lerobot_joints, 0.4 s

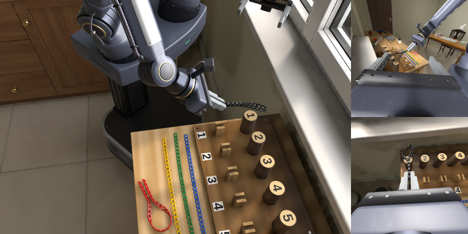R joints -24 28 -44 120 78 42 49, 478 -163 157, 47 56 -68, 77 -64 1, 6. L joints 16 22 -2 123 75 71 33, 413 95 263, 26 -96 -10, -96 -27 3, 110. Torso joints 526. Camera 722 -611 801, -39 43 -82, 75 67 -1
{"right_j1.pos": -24.4, "right_j2.pos": 27.6, "right_j3.pos": -44.1, "right_j4.pos": 119.7, "right_j5.pos": 78.4, "right_j6.pos": 42.1, "right_j7.pos": 48.6, "right_grip.pos": 5, "left_j1.pos": 15.5, "left_j2.pos": 22.3, "left_j3.pos": -2.5, "left_j4.pos": 122.6, "left_j5.pos": 74.7, "left_j6.pos": 70.8, "left_j7.pos": 33.3, "left_grip.pos": 100, "t1.pos": 526.1}

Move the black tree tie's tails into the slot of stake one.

{"right_j1.pos": -24.4, "right_j2.pos": 27.5, "right_j3.pos": -43.0, "right_j4.pos": 122.3, "right_j5.pos": 81.3, "right_j6.pos": 40.7, "right_j7.pos": 45.3, "right_grip.pos": 6, "left_j1.pos": 15.5, "left_j2.pos": 22.3, "left_j3.pos": -2.5, "left_j4.pos": 122.6, "left_j5.pos": 74.8, "left_j6.pos": 70.8, "left_j7.pos": 33.3, "left_grip.pos": 100, "t1.pos": 526.1}
